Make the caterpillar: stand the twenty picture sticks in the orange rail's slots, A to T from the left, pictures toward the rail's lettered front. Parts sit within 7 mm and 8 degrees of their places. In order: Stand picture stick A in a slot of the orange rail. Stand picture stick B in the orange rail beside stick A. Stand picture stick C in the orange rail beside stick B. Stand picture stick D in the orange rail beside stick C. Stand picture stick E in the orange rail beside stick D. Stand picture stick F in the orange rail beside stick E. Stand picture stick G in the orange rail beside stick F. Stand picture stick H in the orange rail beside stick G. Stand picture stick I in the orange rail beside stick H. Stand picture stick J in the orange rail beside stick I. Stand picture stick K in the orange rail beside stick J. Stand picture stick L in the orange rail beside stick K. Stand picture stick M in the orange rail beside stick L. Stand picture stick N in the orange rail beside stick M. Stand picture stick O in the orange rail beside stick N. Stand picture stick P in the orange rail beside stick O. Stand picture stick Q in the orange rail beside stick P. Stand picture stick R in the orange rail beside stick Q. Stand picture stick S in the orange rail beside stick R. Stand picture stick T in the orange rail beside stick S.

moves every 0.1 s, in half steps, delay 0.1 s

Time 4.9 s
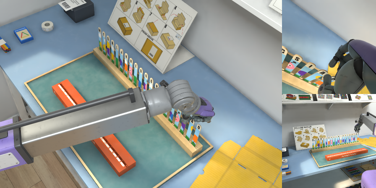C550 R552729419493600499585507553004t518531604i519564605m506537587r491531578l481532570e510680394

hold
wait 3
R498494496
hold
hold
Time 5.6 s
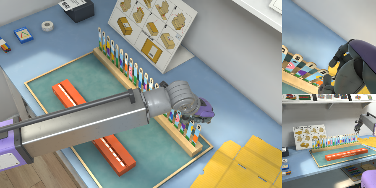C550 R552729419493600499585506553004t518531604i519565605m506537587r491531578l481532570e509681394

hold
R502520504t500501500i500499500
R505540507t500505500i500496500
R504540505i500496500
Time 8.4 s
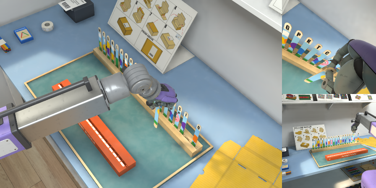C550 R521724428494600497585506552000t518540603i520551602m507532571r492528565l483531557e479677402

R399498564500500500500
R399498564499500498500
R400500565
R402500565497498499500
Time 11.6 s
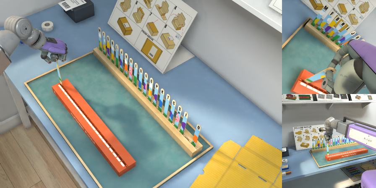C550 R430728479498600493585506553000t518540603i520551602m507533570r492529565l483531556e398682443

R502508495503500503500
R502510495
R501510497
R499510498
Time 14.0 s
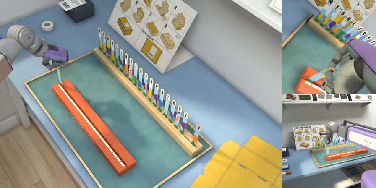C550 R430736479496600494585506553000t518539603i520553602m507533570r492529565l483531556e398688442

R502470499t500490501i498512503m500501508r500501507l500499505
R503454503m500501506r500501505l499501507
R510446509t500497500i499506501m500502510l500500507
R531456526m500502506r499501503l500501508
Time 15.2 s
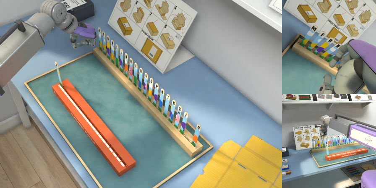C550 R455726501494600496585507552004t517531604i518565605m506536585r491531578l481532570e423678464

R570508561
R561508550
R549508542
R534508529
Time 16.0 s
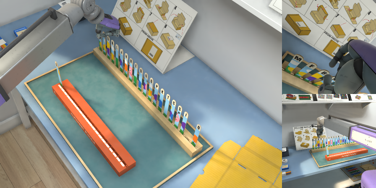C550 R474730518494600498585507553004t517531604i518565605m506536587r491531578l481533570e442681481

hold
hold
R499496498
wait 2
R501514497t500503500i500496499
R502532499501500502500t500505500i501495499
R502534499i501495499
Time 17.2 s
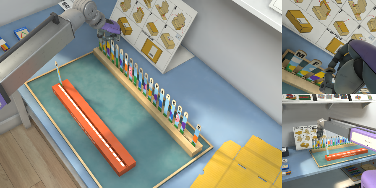C550 R475736519493600498585507553000t517536604i519557604m506536587r491531578l481532570e442686481

Rt500504500i501497499
Rt500504500
Rt500501500
Rt501504496i501494496m500500498r500500498l501500499
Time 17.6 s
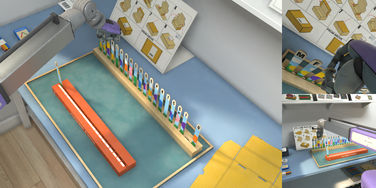C550 R475736519493600498585507553000t517540604i520554603m506536587r491531578l481532570e442686481

Rt502511492i502489492m500498496r500499496l501499497
Rt502515489i503486489m500498496r500499496l502499496
R498488496m500498496r500499496l502499496
R498474496t502516490i503486490m500498496r500499496l502500496
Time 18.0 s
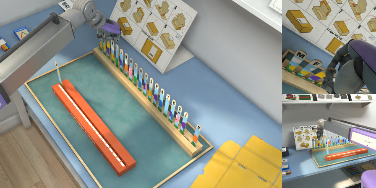C550 R475736519493600498585507553000t518541603i520552601m506534583r492530575l483531566e442686481

R500458496m500499496r500499496l501499496
R498446496m500499496r500499496l501499496
R485444485m500499496r500499496l501499496
R461454467t503516488i503487488m500499496r500499496
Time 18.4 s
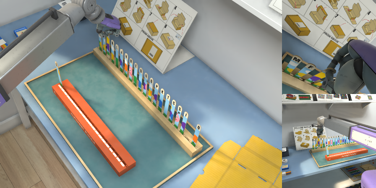C550 R475728518493600499585507553000t517541603i520551602m506533578r492529571l484530561e442681481

R440472443499500498500m501499496r500499496l500500498
R430486424497500497500m501499496r500500496
R426496410497500497500
R426502406495500498500i503487489m500500497r500500497l500501499
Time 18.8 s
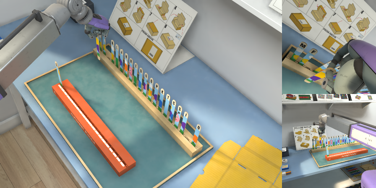C550 R463723507495600498585506553000t518541603i520551602m507532573r492528567l483530558e433676472

R428504405495500498500
R428506405494500496500
R428508409m500501499r500501497
R430510419
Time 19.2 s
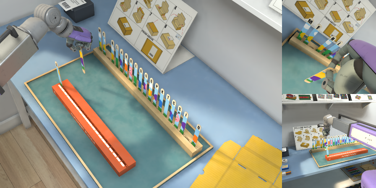C550 R449724489497600495585505552000t518541603i520551602m507532571r492528565l483531557e418678455

R433512431
R441512445498500501500
R452510460
R465508474
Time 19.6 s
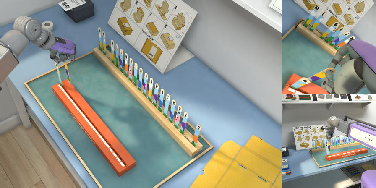C550 R437727477498600495585505552000t518541603i520551602m507533570r492529564l483531556e405680442

R479506483
R492502491
hold
hold
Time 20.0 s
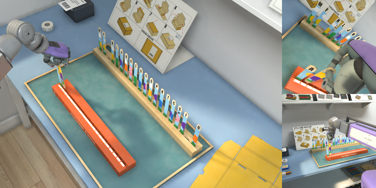C550 R433728474497600494585505552000t518541603i520551602m507533570r492529564l483531556e401682438

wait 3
R500500500
hold
hold
R501498497
hold
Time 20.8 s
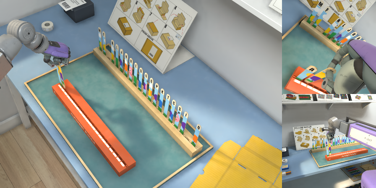C550 R433728474497600494585506552000t518541603i520551602m507533570r492529564l483531556e401682438

hold
R501502497
R501506497501500502500
R501510497
R501510497
R501510497502500499500
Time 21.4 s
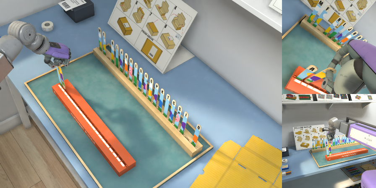C550 R434729474496600494585506552000t518541603i520551602m507533570r492529564l483531556e401683438

R501510497
R499510498
R499510498
R499512498
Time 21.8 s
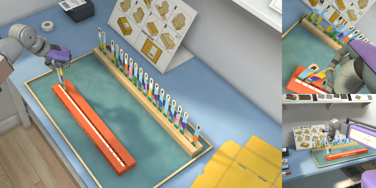C550 R434732474497600495585505552000t518541603i520551602m507533570r492529564l483531556e401685438

R501512497
R501512497
R499510498
R499510498
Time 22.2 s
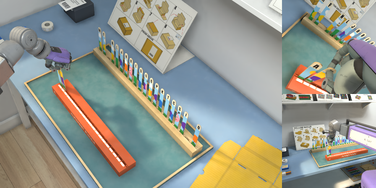C550 R434734474497600495585506552000t518541603i520551602m507533570r492529564l483531556e401687438

R499508498
R501506497
hold
hold
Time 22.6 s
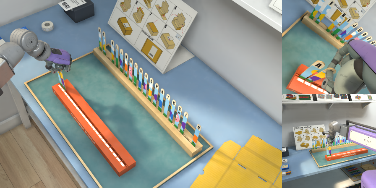C550 R434736474497600495585505552000t518541603i520551602m507533570r492529564l483531556e401688437

R499500498t502515490i503488490
R498500501t501507496i501494496r500500499
Rt500499500i500501500r500500499l500500499
Rr499500500l499500500
Rt500499500r499500500l500500501
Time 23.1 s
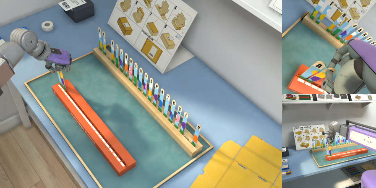C550 R433736475497600495585505552000t517539603i520552602m507533570r492529564l483531556e401688438

R499498498t500499500i500501500r500500501l501500501
R499486498t500498500r501500500l501500500
R501470497t500494501i499506502m500500503r500500502l500500502
R507452495t500490500i498512503m499501508r500500503l500500506
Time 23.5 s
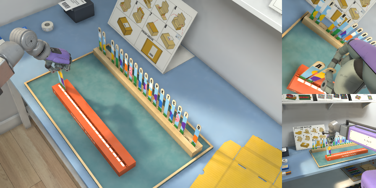C550 R433735475497600495585506552000t517537603i520554602m507533570r493529564l483531556e401688438

R518444492t500492501i498510502m499502509r499501509l500500510
R545454483t500497500i499505501m499502509l500500505
R573474473t500501500m500503505r499501506l500501507
R596490465501500502500t500502500m500501503l500501506
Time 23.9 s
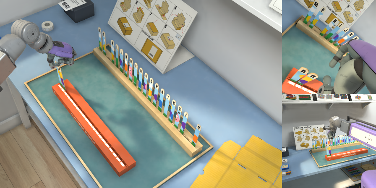C550 R439726473497600495585505552005t517529604i518565605m506534581r492530573l482531564e404680437

R607496460m500501503r500501503l500501505
R611498458r500501502
R612498458502500499500m500501503l500501502
R611498458
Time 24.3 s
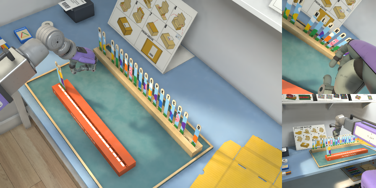C550 R459725465495600495585506553005t517531604i518565605m506536584r491531578l482532570e421679432

R612498458503500501500m500500502
R612500458m500500502
R612500458
R611500458502500499500
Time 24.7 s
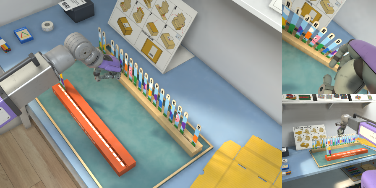C550 R481726458494600496585507553004t517531604i518565605m506536587r491531578l482532570e441679426

R611498458503500501500
R612500458
R611500458
R611502458
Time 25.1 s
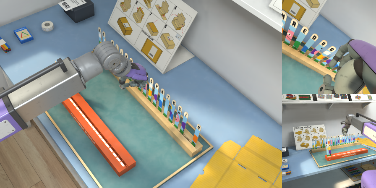C550 R503726450493600497584507553004t517531604i518565605m507536587r491531578l482532570e461679420

R609504459502500499500
R603506462
R593506464
R580506469
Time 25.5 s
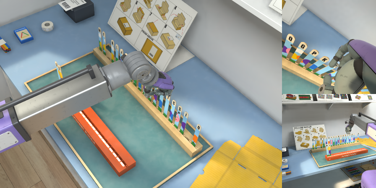C550 R524727442493600498584507553004t517531604i518565605m507536587r491531578l482532570e481679415

R565506474
R547508482
R531506486
R514504492
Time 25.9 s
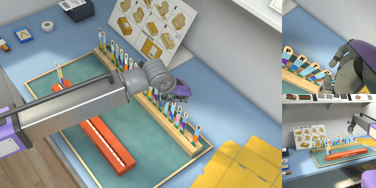C550 R536729438493600498584507553004t517531604i518565605m507536587r491531578l482532570e494681411

hold
hold
R499496498
hold
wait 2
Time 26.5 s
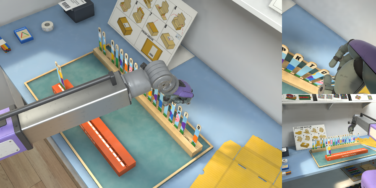C550 R537729437493600498584507553004t517531604i518565605m507536587r491531578l482532570e496681410

R497496499
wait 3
R502520499500502500500t500503500i500497499
R504538500t500505500i500495499
R505538502
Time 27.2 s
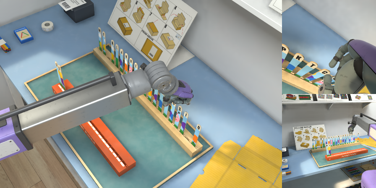C550 R537732438493600498585507553002t517532604i518563605m507536587r491531578l482532570e496682411

R502520499i501495499
R497506499i501495499
Rt500502500i501496499
Rt500503500i500496499
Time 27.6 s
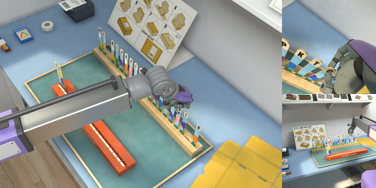C550 R538736438493600498585507552000t517536604i519557603m507536587r491531578l482532570e497687411

Rt500503500i500496499
Rt500503500
Ri500499500
Rt501505496i501495497m500500498r500500498l501500499
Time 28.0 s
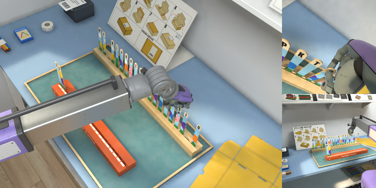C550 R538736438493600498585507552000t517539605i520554603m507536587r491531578l482532570e496687411

Rt502511492i503489492m500498496r500499496l501499496
R499498498t503515488i504486488m500498496r500499496l502499496
R499490498i503487489m500498496r500499496l502499496
R499474498t502516489i503486489m500498496r500499496l502500496
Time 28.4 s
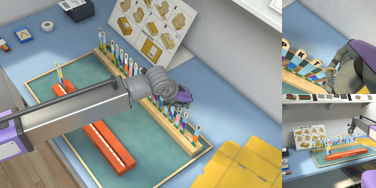C550 R538736438493600498585507552000t518541603i520552602m507534583r492530575l483531566e496687411

R498458496m500498496r500499496l501500496
R498444494m500499496r500499496l501499496
R481444486m500499496r500499496l500499496
R456456473m500499496r500499496
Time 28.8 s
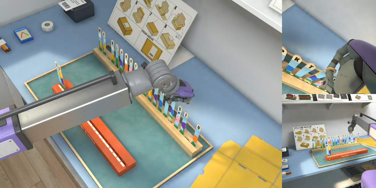C550 R538728438493600498585507552000t518541603i520552602m507532578r492529570l484530561e496681411

R425474478m500499496r500499496
R402488499m500500496r500500496l501501498
R387496527
R385500541498500501500
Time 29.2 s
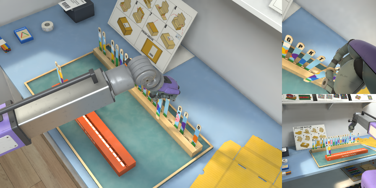C550 R523724436494600498585506552000t518541603i520552602m507532573r492528566l483531557e484676408

R386498549497500499500m500500497r500500497
R388500553497500499500
R391500554497500499500
R391500554
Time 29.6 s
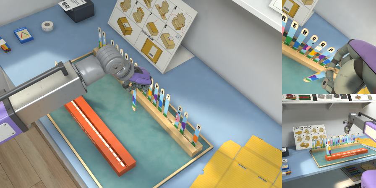C550 R501724446495600497585506552000t518541603i520552602m507532570r492529565l484531556e463677415

R391500554497500499500
R391500554
R391502554497498499500
R392502552
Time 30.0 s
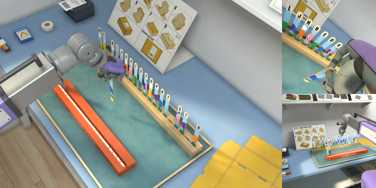C550 R480724457496600495585506552000t518541603i520552602m507532570r492529565l484531556e444678425

R390504548
R388504544500500500500
R390506539
R396508532500500500500
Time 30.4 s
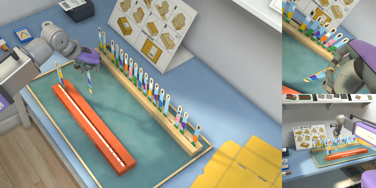C550 R458725467497600494585506552000t518541603i520552602m507532570r492529565l484531556e425679432

R407508521
R421508508
R439508500
R458506494
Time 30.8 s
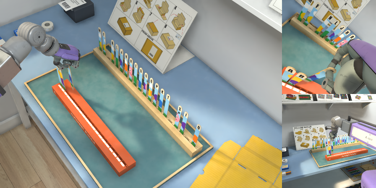C550 R441727471498600494585505552000t518541603i520552602m507532570r492529565l484531556e408681436

R474504491
hold
hold
hold
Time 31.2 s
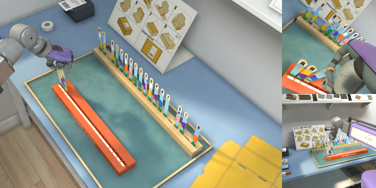C550 R437728470497600494585506552000t518541603i520552602m507532570r492529565l484531556e403682434

hold
hold
hold
R502500499
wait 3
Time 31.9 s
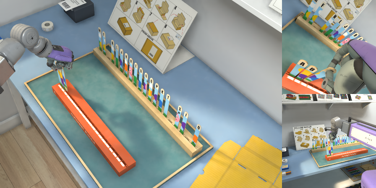C550 R437728470497600494585506552000t518541603i520552602m507532570r492529565l484531556e404682434

hold
R499502498497500499500
R500506496497500497500
R500510496
R501510497
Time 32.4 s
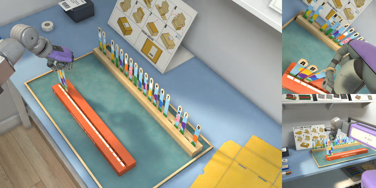C550 R437729470498600492585506552000t518541603i520552602m507532570r492529565l484531556e403682435

R499510498
R499510498
R501512497
R501512497
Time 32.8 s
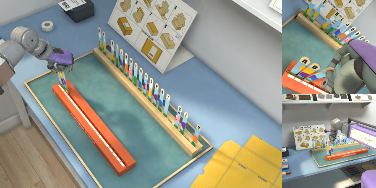C550 R437732470498600492585506552000t518541603i520552602m507532570r492529565l484531556e403684435

R501512497
R499510498
R499510498
R499510498
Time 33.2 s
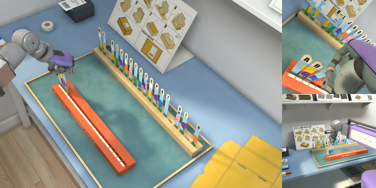C550 R437734470498600492585506552000t518541603i520552602m507532570r492529565l484531556e403687435

R499510498
R501508497
hold
R501500497
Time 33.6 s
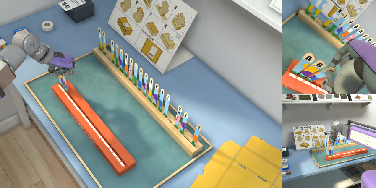C550 R437736470498600492585505552000t518541603i520552602m507532570r492529565l484531556e403688435

hold
R499500498
Rt502510494i502491493r500500499
R498500501t500502499i500498499r500500499
Rt500499500i500501500r499500500l499500500
Rr499500500l499500500
Rt500499500i500501500r500500499l501500500
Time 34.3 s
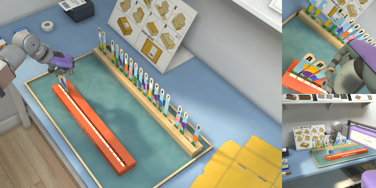C550 R437736470498600492585505552000t517539604i520552602m507532570r492528565l483531556e403688435

Rt500499501r501500500l501500500
R499494498t500496500i500504501
R499480498t500491501i499511503m500500505r500501504l500500506
R502464499t500491499i498511503m500502510r499501506l499500505
R508450499t500495500i498507501m500503513l499501509
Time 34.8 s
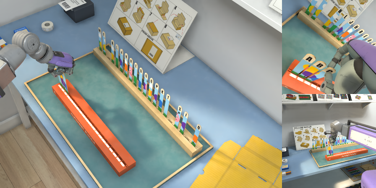C550 R437735470498600492585506552000t517534604i520558603m507532571r493529566l483531557e403687435

R523448499t500499500i499502500r499500503l500500505
R553460501t500502501m499502506r500501503l500500506
R580478504501500502500r500501503l500500505
R601492506503500503500t500501500m500501503r500501503
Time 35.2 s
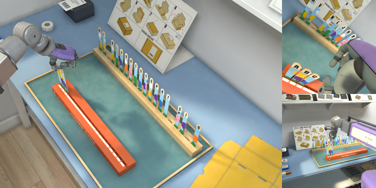C550 R441726470498600492585506552005t517530604i518565605m507535584r492530573l482531565e407680436

R609496505m500501502r500501503
R612498506505500502500l500501502
R612500506505500502500
R612500506505500502500l500501502
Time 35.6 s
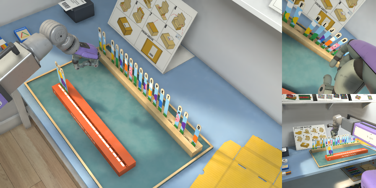C550 R461726472496600494585507552004t517531604i518565605m506536586r492531577l482531569e426679438

R612500506505500502500
R613502505
R609504505504500500500
R602506504
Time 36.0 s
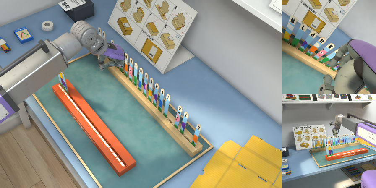C550 R483726473493600497585507553005t517531604i518565605m506536587r492531578l482532570e447679440

R591508504
R578508503502500499500
R562508502
R539508500
